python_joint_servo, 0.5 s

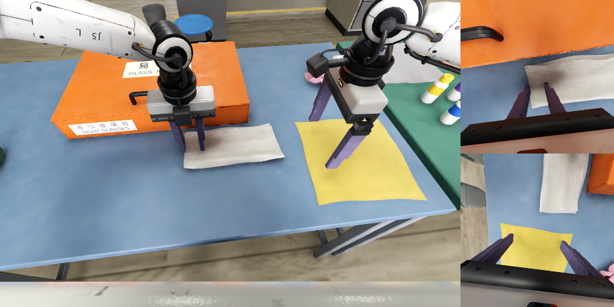R joints 84 47 -81 105 -93 96 -35, 452 -213 78, 0 0 -100, 100 5 0, 126. L joints 109 19 -125 92 -71 62 70, 476 97 21, 0 0 -100, 12 -99 0, 38. Torso joints 303. Base. Head 0 55. Camera 142 0 461, 57 0 -82, 0 -100 0
right.servo_j([1.469, 0.819, -1.409, 1.831, -1.616, 1.673, -0.617])
right.gripper.move(0.126)
left.servo_j([1.907, 0.329, -2.188, 1.610, -1.233, 1.080, 1.218])
left.gripper.move(0.038)
torso.move(0.303)
base.move(0.000, 0.000, 0.000)
head.move(-0.001, 0.959)

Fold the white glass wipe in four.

right.servo_j([1.467, 0.821, -1.411, 1.835, -1.617, 1.672, -0.615])
left.servo_j([1.899, 0.326, -2.191, 1.606, -1.239, 1.073, 1.219])
